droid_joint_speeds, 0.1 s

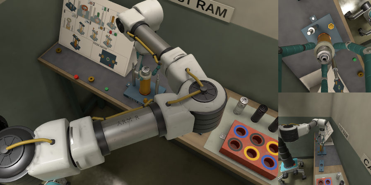R joints 98 61 -101 110 92 -84 -57, 545 -322 147, 0 1 -100, -27 96 1, 48, tips 0 -31 199, 25 15 199, -27 15 199. Torso joints 427. Base. Camera -74 -487 938, 54 17 -82, 29 -96 0

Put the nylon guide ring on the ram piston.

[0.43, 0.15, -0.04, 0.12, 0.30, -0.26, -0.18, 0.68, 0.000, -0.041, -0.001, 0.042, 0.023, 0.000, -0.033, 0.023, 0.000, -0.004, 0.000, 0.000, 0.00]
